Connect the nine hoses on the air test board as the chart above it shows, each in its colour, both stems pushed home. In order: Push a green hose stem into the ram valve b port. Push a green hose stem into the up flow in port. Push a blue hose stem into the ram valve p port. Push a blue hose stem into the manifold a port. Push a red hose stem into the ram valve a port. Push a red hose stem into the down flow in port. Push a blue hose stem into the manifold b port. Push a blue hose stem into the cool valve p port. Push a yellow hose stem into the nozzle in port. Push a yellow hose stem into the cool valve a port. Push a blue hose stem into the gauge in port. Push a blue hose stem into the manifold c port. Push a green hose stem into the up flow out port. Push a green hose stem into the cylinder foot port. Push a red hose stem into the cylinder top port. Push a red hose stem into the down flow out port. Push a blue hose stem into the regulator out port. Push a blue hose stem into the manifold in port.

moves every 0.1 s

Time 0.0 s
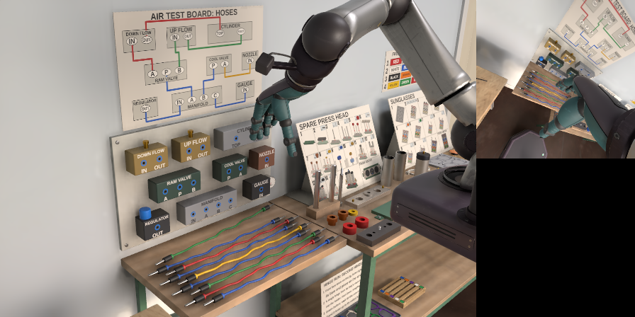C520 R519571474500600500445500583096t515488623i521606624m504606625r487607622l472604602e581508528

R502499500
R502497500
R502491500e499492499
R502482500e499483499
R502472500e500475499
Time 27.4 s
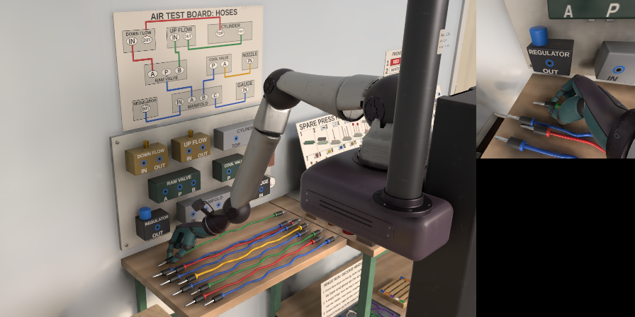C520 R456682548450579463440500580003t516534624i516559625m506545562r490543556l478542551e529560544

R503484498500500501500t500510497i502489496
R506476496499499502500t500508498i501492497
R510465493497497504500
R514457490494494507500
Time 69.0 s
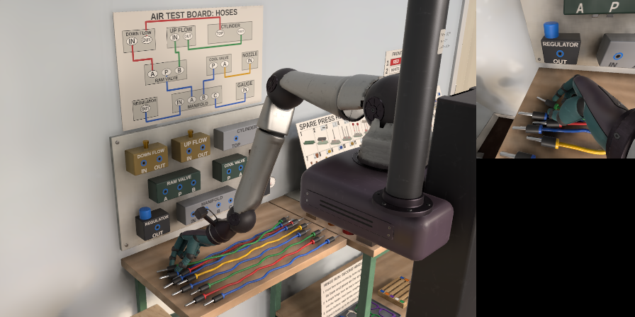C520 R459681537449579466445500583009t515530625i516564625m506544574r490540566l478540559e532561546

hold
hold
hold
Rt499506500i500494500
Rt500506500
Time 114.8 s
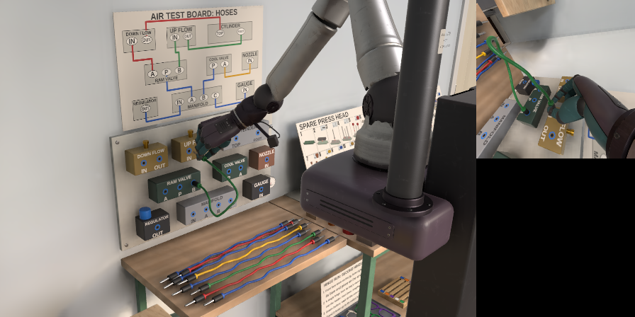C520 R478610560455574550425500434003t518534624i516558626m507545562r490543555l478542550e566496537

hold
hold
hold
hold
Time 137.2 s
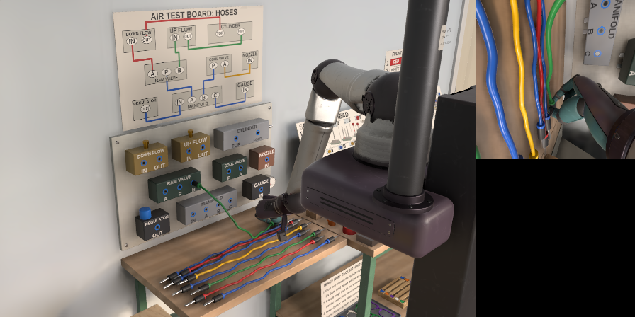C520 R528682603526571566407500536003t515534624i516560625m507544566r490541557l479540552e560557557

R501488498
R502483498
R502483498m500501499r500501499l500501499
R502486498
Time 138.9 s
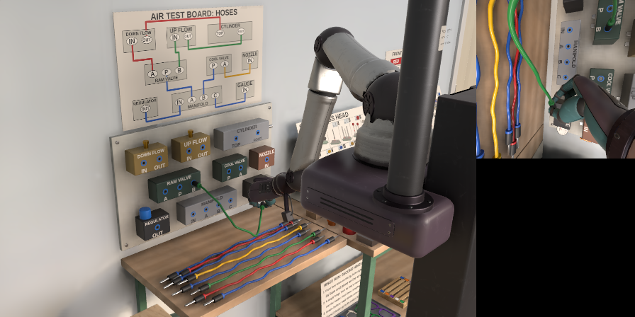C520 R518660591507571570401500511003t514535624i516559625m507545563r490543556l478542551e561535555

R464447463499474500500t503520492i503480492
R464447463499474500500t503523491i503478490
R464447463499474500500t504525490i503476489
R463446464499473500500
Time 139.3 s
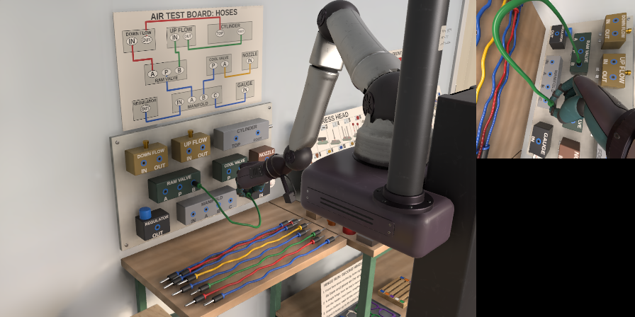C520 R506644580488571569401500483000t511537623i522558625m507545563r490543556l478542551e561520551

R464446464499473500500t508523491
R464446465499473500500t510523491e513458480
R464447465499474500500e515462480
R464447465500475500500e516466480
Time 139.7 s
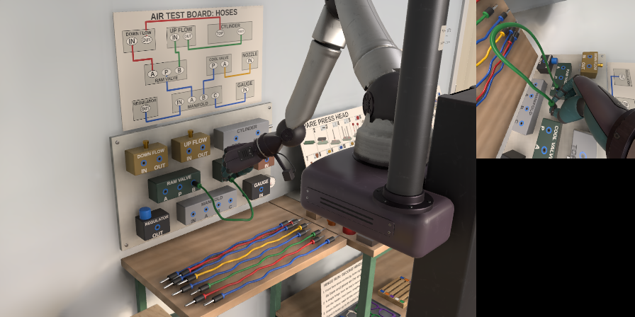C520 R494628569470572562410500456001t513535624i516558625m507545563r490543556l478542551e564506545

R465450468500477500500e513470481
R466454473500480499500
R470464483500485499500
R474474494500490500500
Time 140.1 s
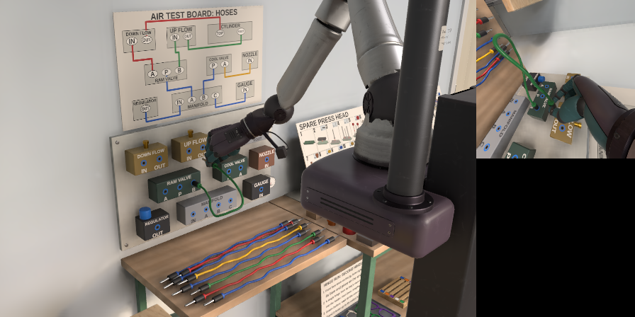C520 R483614560457572554422501437002t515535624i516558625m507545563r490543556l478542551e567497539

R481485502
R487493505499497501500t505522492i504480492
Rt505519493i503482493
Rt503512496i500489496r500501499
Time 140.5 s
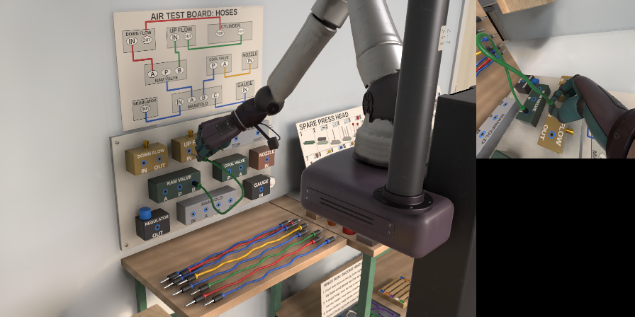C520 R478610560454572552425500434002t515535624i520559626m507545563r490543556l478542551e566496538

R500499500500500500500t504511497
Ri501489496
hold
hold
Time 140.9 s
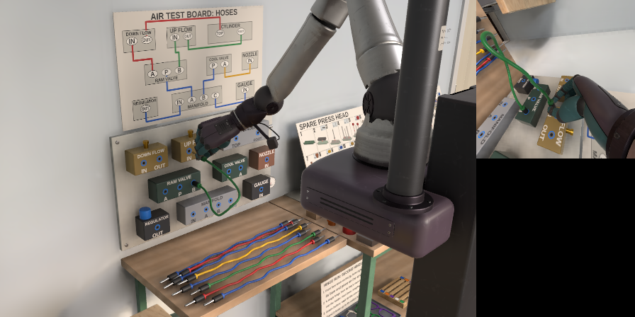C520 R478610561454572552425500434003t517534625i516559625m507545563r490543555l478542551e566496538

hold
hold
Rt501512496
hold
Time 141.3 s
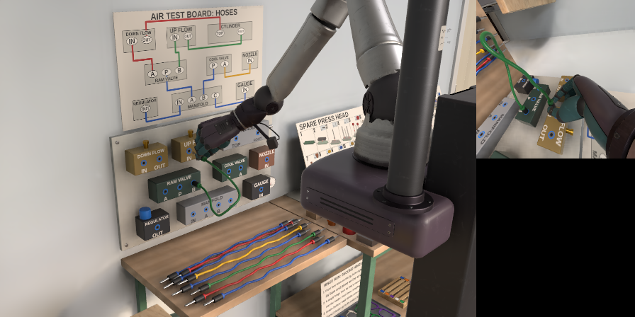C520 R478610561454572552425500434003t517534625i516559625m507545563r490543555l478542551e566496538

hold
hold
hold
hold
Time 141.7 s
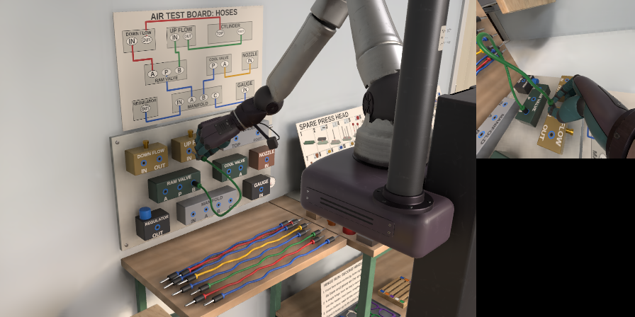C520 R478610561454572552425500434003t516534625i516559625m507545563r490543555l478542551e566496538

hold
hold
hold
hold
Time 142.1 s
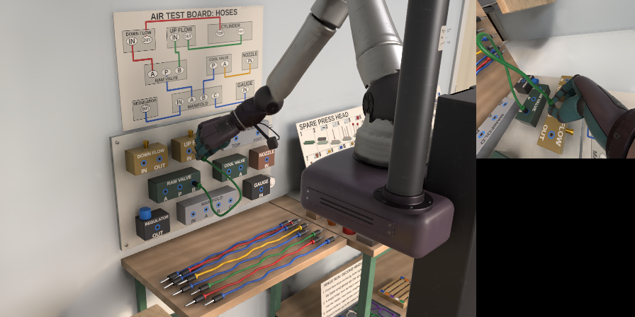C520 R478610561454572552425500434003t516534625i516559625m507545563r490543555l478542551e566496538

hold
hold
hold
hold
Rt501512496
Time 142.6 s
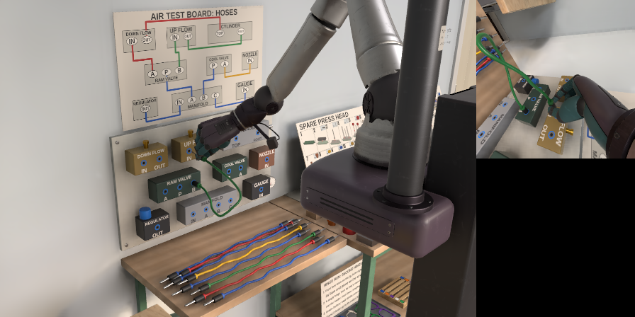C520 R478610561454572552425500434003t516535624i516559625m507545563r490543555l478542551e566496538

hold
hold
hold
hold
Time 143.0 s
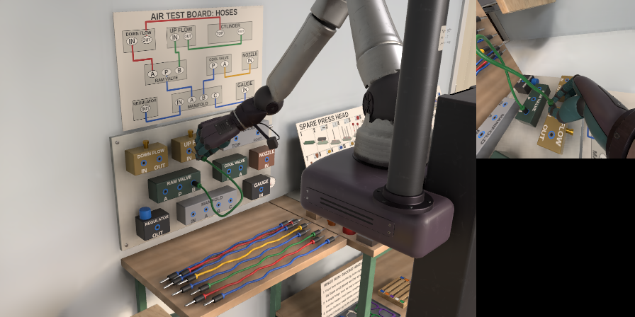C520 R478610561454572552425500434002t515535624i516559625m507545563r490543555l478542551e566496538

hold
hold
hold
hold
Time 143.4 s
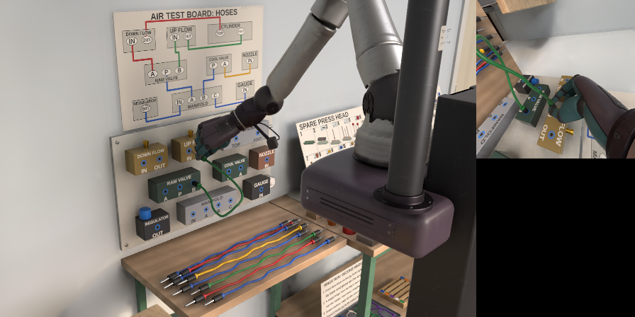C520 R478610561454572552425500434002t515535624i516559625m507545563r490543555l478542551e566496538

hold
R499498502499499499500
R498498504497498498500
R497497506496497497500
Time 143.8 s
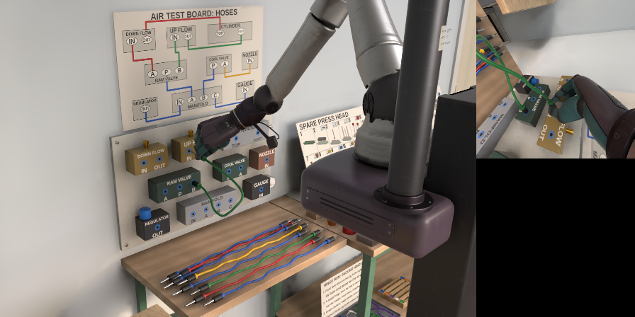C520 R477610561454573551426500433002t515535624i516559625m507545563r490543555l478542551e565496538

R497498506496497496500e489498497
R497497504497497497500
R499498502
hold
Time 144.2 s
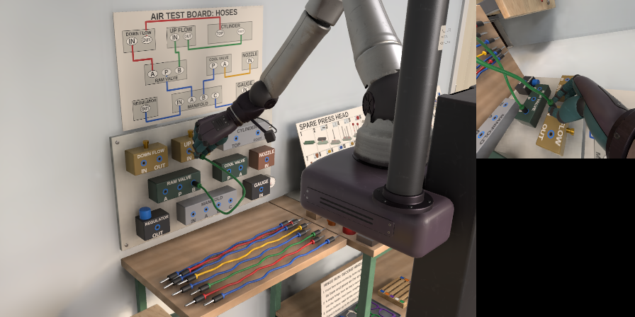C520 R476610563455576547428500431002t515535624i516559625m507545563r490543555l478542551e562496537

hold
hold
hold
R501499499498504498500
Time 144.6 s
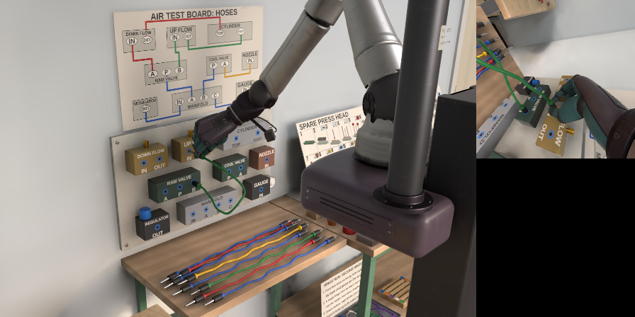C520 R476609563455577546428500431002t515535624i516559625m507545563r490543555l478542551e562495537

R500499499496507497500
R498499501495508496500
R496499504496507497500
R495499506
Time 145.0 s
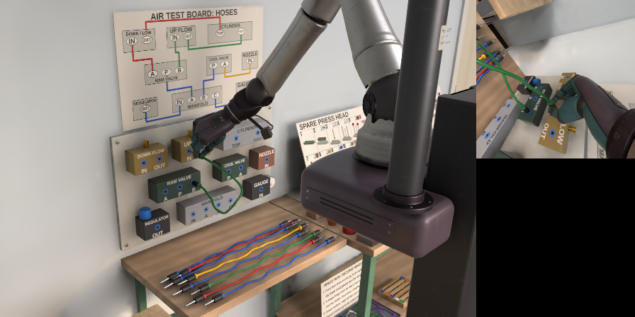C520 R476609563461580546423500436002t515535624i516559625m507545563r490543555l478542551e560494535

R495500507499503499500
hold
R498500502
hold
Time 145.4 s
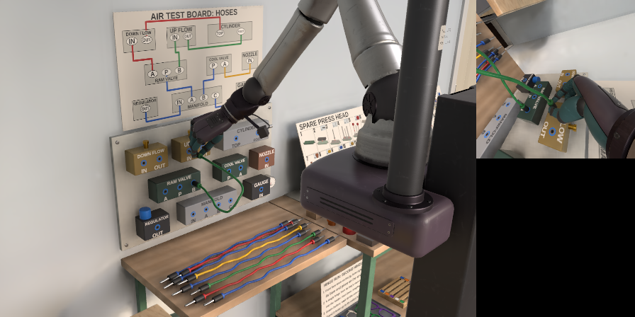C520 R474610565463581546422500438002t515535624i516559625m507545563r490543555l478542551e558495535

hold
hold
hold
hold
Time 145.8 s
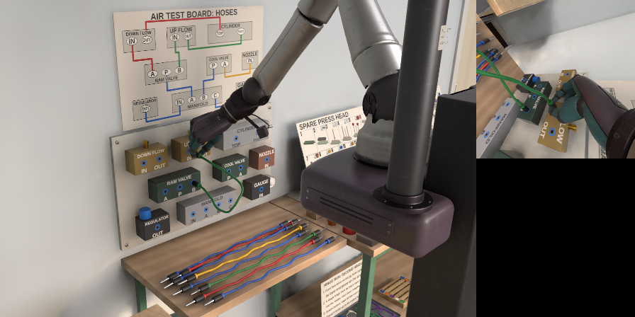C520 R474610565463581546422500438002t515535624i516559625m507545563r490543555l478542551e558495535

hold
hold
hold
hold
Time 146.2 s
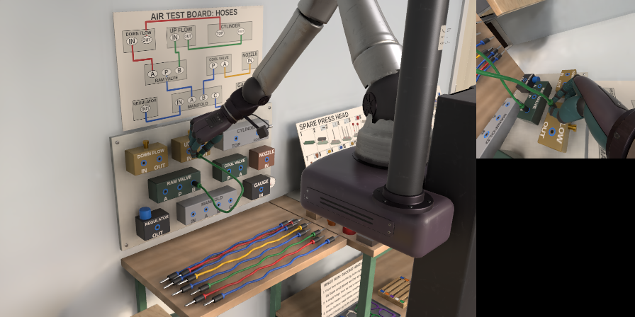C520 R474610565463581546422500438002t515535624i516559625m507545563r490543555l478542551e558495535

hold
hold
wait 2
R501499500t502514496i502487496
R500499501t502516494i502485494
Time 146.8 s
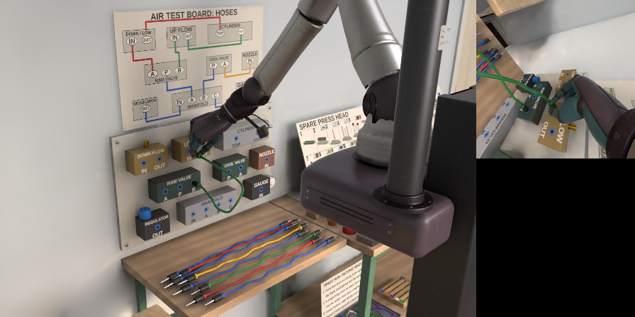C520 R474610565463581546422500438002t515535624i516559625m507545563r490543555l478542551e558495535

R498498503i503484494
R496499505t503516494
R495499506
R495499507t503518494i503482493
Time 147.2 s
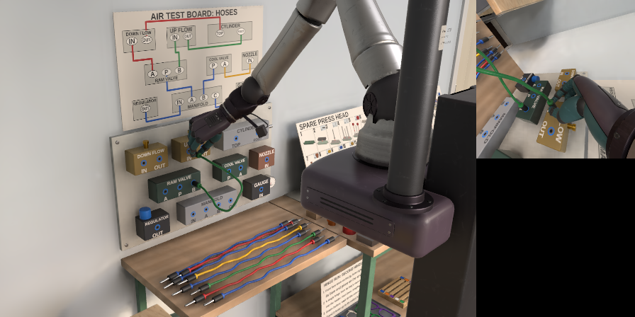C520 R473610566463581546422500438002t515535624i517559625m507545563r490543555l478542551e557495535

Rt502522492i503479491
Rt502525490i503476489
Rt502528487i502473486
Rt503531486i502469484
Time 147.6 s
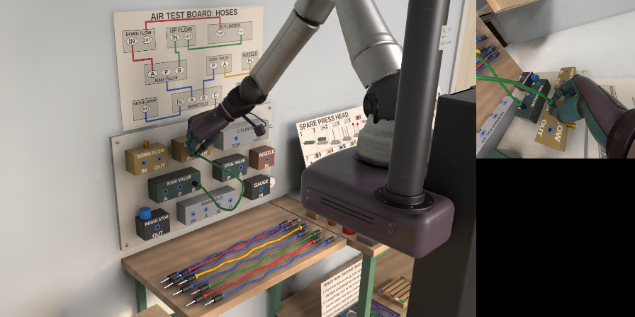C520 R472609568463581546422500438001t515536624i517559625m507545563r490543555l478542551e556495535

Rt505534483i505467481
hold
Ri506467482
hold
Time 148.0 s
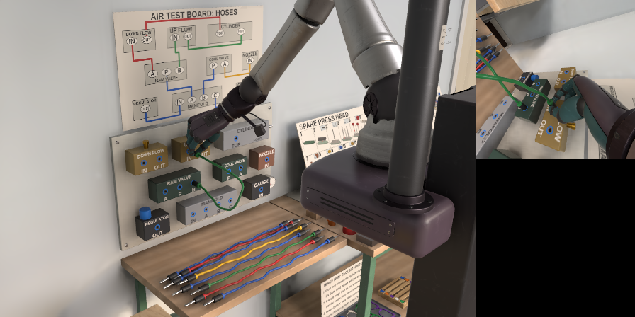C520 R472609567463581546422500438001t515536624i517558625m507545563r490543555l478542551e556495535

hold
R500499501t504529487i505472486
Rt502513496i502487496
Rt500499500i500501500
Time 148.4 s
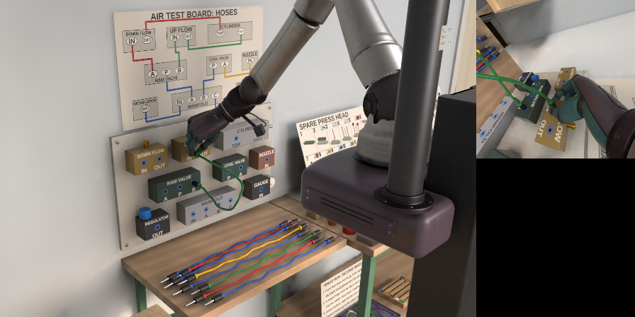C520 R472609567463581546422500438002t515535624i516559625m507545563r490543555l478542551e556495535

Rt500497500i500503500
Rt500496500i500504500
hold
Rt500498500
Rt500498500i499501500m500498503r500498504l500498504
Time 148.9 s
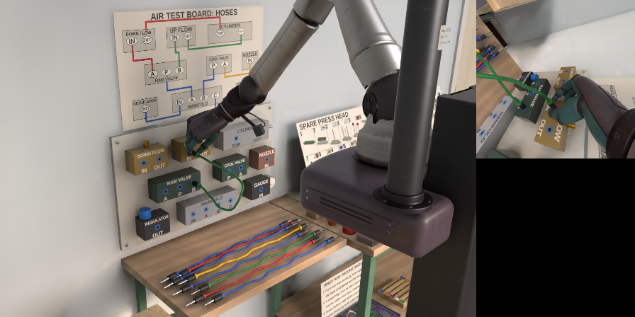C520 R472609568463581546422500438008t515531624i516563626m507545563r490543555l478542551e556495535

Rm500499506l500499503
R502501498503499502500r500498507l501498506
R503502496506497505500m500500503
R505503494510496508500m500498504r500500502l500500503e531516519
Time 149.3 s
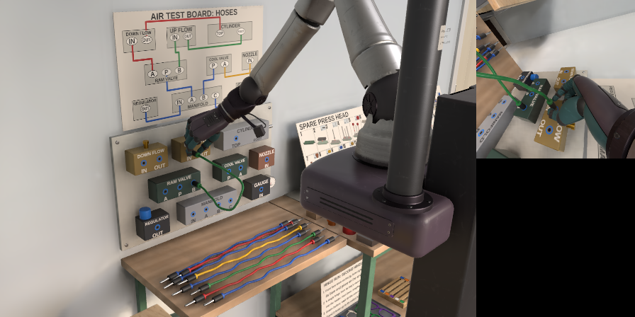C520 R472610568461579548422500437009t515530624i516564626m507544568r490541562l479540556e557496536

R507503494511496510500m500499504r500500502l500500502
R506502495509497508500r500500502l500500502
R504501497506498505500m500500502r500499503l501499502
Rm499501502r500500502
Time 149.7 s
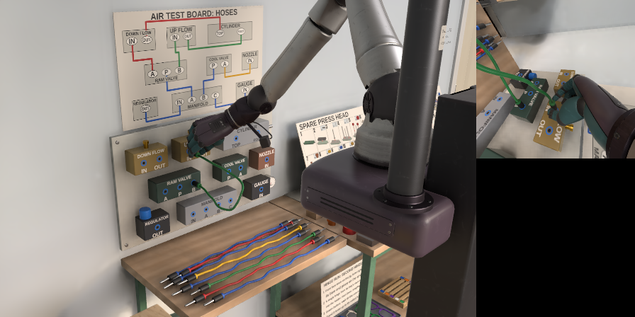C520 R473610567453571553425500434008t515530624i516564626m507543572r490541565l478539559e566501542

R500499498r500500501
Rr500500501
hold
Rm500500501
hold
R501500499
hold
R501501498
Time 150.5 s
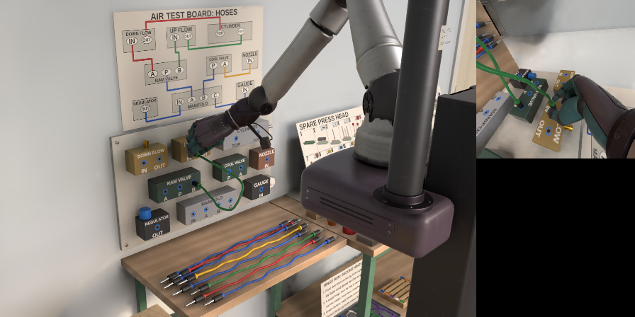C520 R473610566452570554425500434009t515530624i516564626m506543574r490540566l479539560e567501542

hold
hold
R501499499
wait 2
Rt500504500i500495500
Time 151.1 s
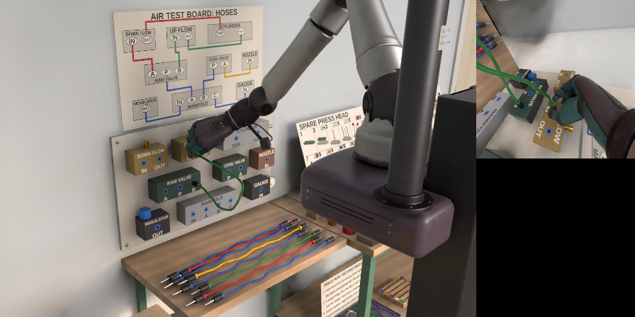C520 R473610566453570554425500434009t515530624i516564626m506543574r490540566l479539560e567501542

hold
Rt500504500i500494500
Rt500499500i501494500
Rt501510497i502489496m500500499r500500499
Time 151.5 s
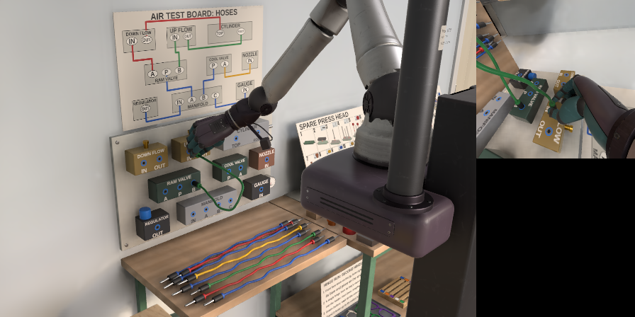C520 R473610566452570554425500434004t515532624i516559626m506543574r490540566l479539560e567501542

Rt503525491i505476489m500500497r500500497l500500498
Rt505537482i507466480
Rt505538481i507466480m500500497r500500497l501500497
Rt505538481i507465480m500500497r500500497
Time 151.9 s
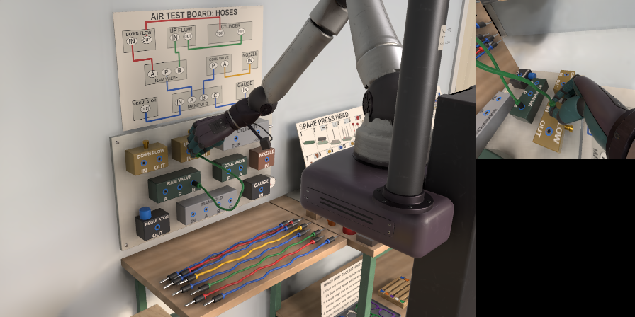C520 R473610566453570554425500434001t515534624i516557625m506543571r490540563l479539557e567501542

Rm500500497r500500497l501501497
Ri507465479m500500497r500500497
Rm500500497r500500497l500500498
R500499500t506536481m500500497l500500498
R500499502m500500497r500501497l500500498
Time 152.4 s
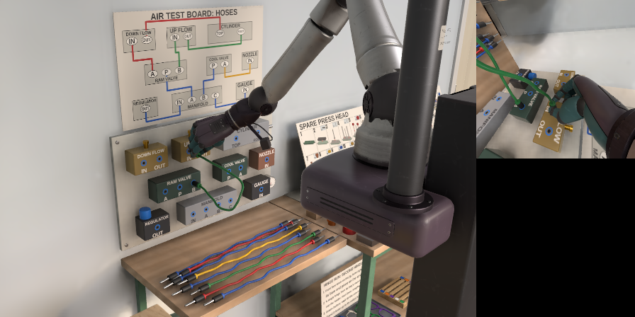C520 R473610566453570554425500434001t515535624i516557625m506544567r490540559l479539554e567501542

R498498504
R497498507m500500497l500501499
R494498510
R492498512m500501498r499501499l500501499
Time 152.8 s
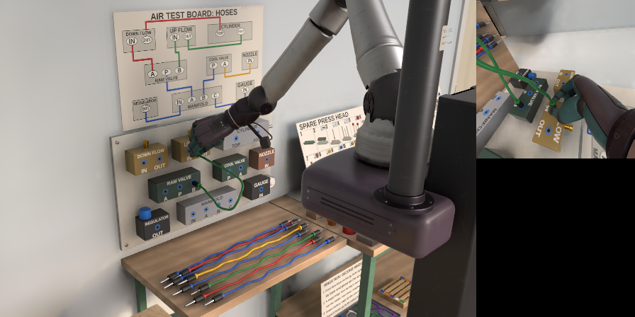C520 R473610567452570553425500434001t516535624i517558625m506544564r491541557l479540552e566501542

R491498513
R490499514
R490499515r500502499l500501499
hold
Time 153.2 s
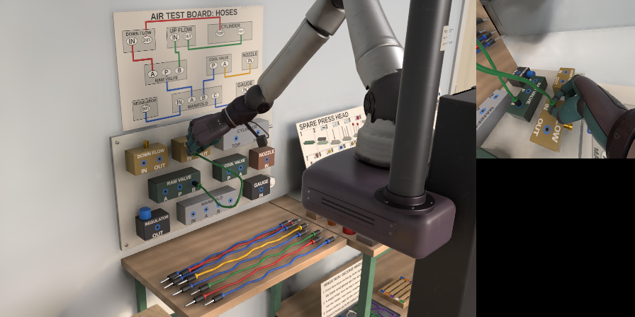C520 R471610569452570553425500433001t517535624i517557625m506545563r490542556l478541551e564502542

hold
hold
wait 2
Rt503534483i507465480
R497499507t501517494i503482493
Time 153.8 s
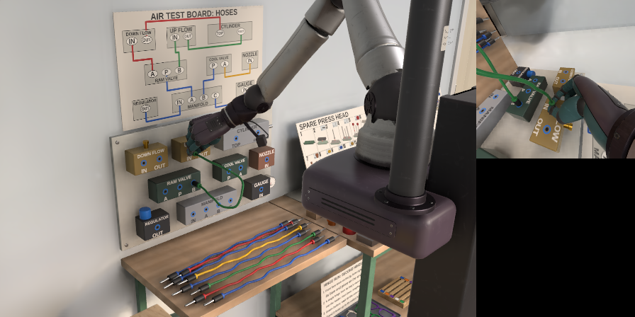C520 R471610569452570553425500433001t517535624i517558625m506545563r490543556l478542551e564502542

R498499506t500499500i500501500
R500499504t500498500i499502500
R502500501t498496500i498503500
R506496495t498494500i498504499m500500502r500498502l500499502
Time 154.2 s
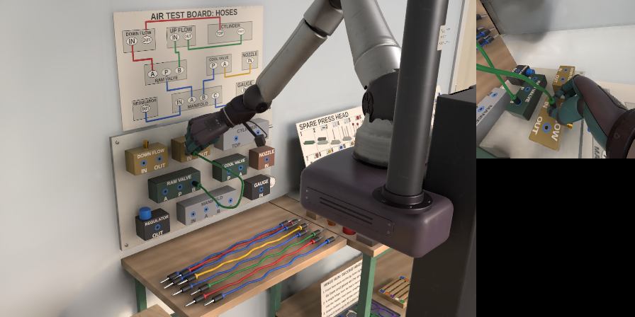C520 R470610570453570554425500434006t517532624i517562626m506545563r490543556l478542551e564502542

R510491489t498496500m500500504r500499504l500499503
R514484482i498503499m500497506r500498507l501498506e514485491
R514480475t499500501i499501500m500499507l500499504
R503481464m500501504r500500504
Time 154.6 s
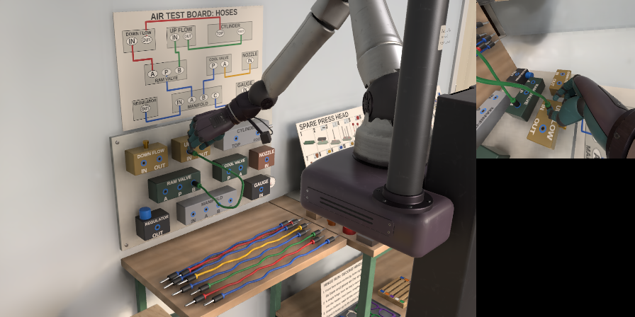C520 R474606565453570554425500434010t516529624i515566625m506543570r490541562l478540556e567498540

R490488454i500499500m500501504r500500502l500500502
R476504446r500500502
R470521444m500500502
R471538447m500500502r500500502l501500501
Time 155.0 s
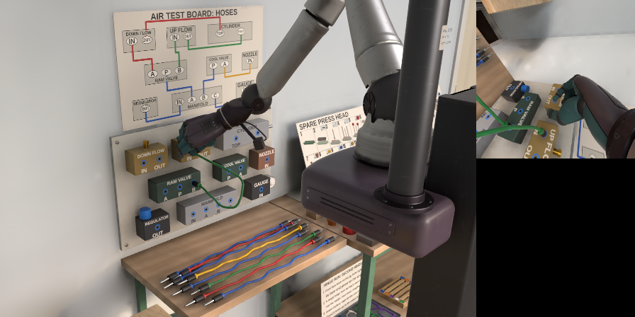C520 R467607550452570553425500434010t515529625i515565625m506544573r490541565l478540558e562495537

R475549452500501499500r500499501l501500501
R481551461497504497500r500499501
R486547468494508495500l500499501
R489539476490513493500
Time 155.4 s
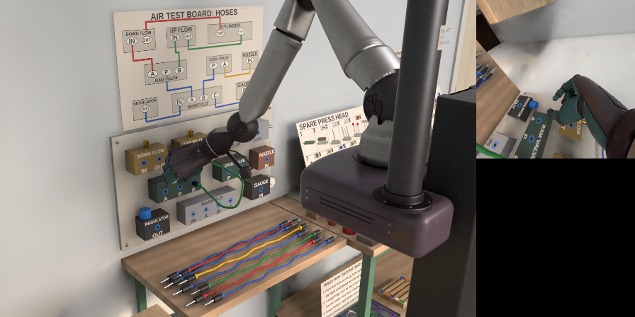C520 R461622538457573553422500437010t515529625i515565625m506543574r490540566l479539559e543502535

R492532481487516491500
R492526485485518491500
R493523488484519491500
R494521490483519491500
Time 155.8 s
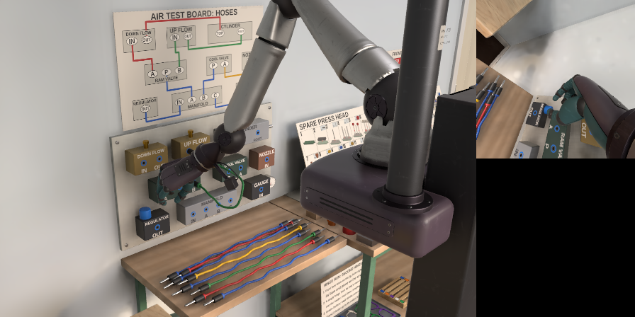C520 R459631533474584547412499453010t515529625i515565625m506543574r490540566l478539559e532506532

R495521491482519492500
R495520492482519493500
R495521492482520494500
R495521492482520495500
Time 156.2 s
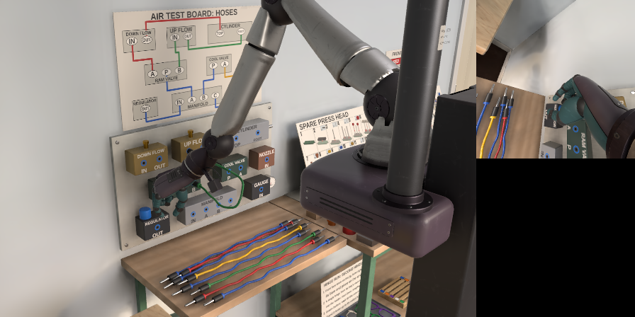C520 R457638530489594534404499472010t515529625i515565625m506543574r490540566l479539559e527509531

R495521494481520496500
R495521494481519497500
R496521495481519498500
R497522495481519499500
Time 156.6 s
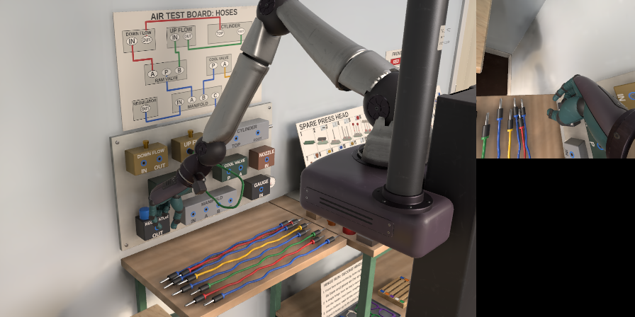C520 R456645527498599515400500492010t515529625i515565625m506543574r490540566l479539559e525515532

R497522496481519500500
R498523496480519501500
R498523497480519502500
R498523497480519503500
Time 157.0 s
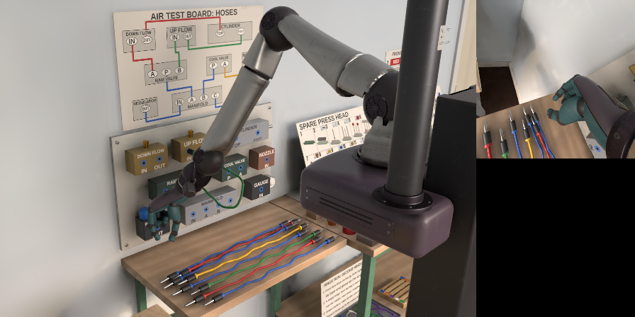C520 R455653525499600495401500513010t515529625i515565625m506543574r490540566l479539559e527524538

R499523497481519504500
R499522498482520505500
R500523498482520506500
R500523499482520507500
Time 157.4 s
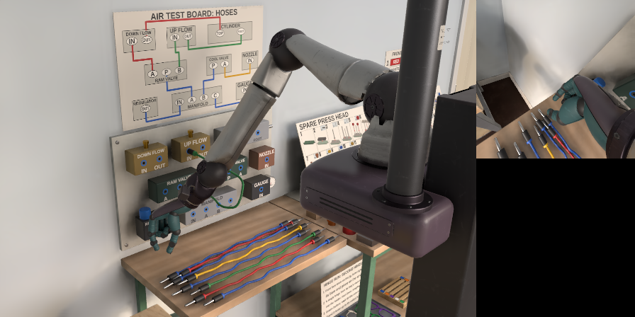C520 R454660524492597476406500533010t515529625i515565625m506543574r490540566l479539559e533537546

R501523499482519508500
R502523500483519509500
R503523500483519510500
R503523501483520511500e556574510
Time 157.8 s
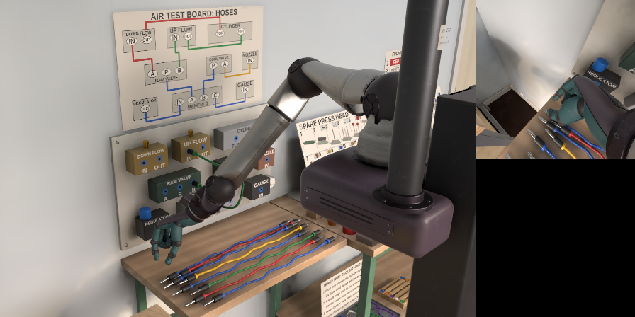C520 R453667523477589462414500551010t515529625i515565625m506543574r490540566l479539559e545555552

R503522502484519511500e558576503
R503518502487517510500e550570496
R503514501490514509500e540557492
R502509500e526537493
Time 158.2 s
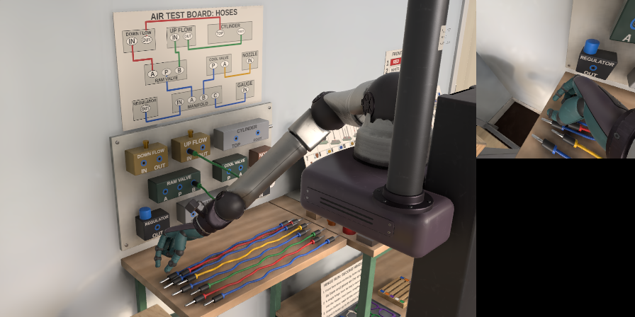C520 R453672523461580455425500566010t515529625i515565625m506543574r490540566l479539559e560576553

hold
hold
hold
hold
hold
